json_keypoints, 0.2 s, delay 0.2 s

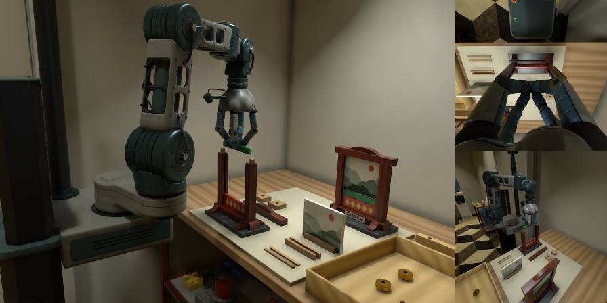R 398 -7 261, 0 0 -100, 71 71 0, 12, tips 0 -16 156, 15 0 156, 0 15 156, -15 0 156. Camera -208 -904 482, 53 82 -22, 84 -54 1
{"arm": {"points": [398.0, -7.2, 380.7, 386.8, -18.4, 260.6, 409.4, 4.1, 260.7], "thumb": [0.0, -15.5, 155.8], "index": [15.2, 0.0, 156.3], "middle": [0.0, 15.3, 156.3], "ring": [-15.2, 0.0, 155.9]}}

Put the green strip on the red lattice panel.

{"arm": {"points": [398.6, -7.4, 374.3, 391.6, -14.4, 254.3, 405.8, -0.3, 254.3], "thumb": [0.0, -6.0, 151.1], "index": [-0.4, 0.0, 147.3], "middle": [0.0, -0.2, 147.4], "ring": [-0.8, 0.0, 148.2]}}
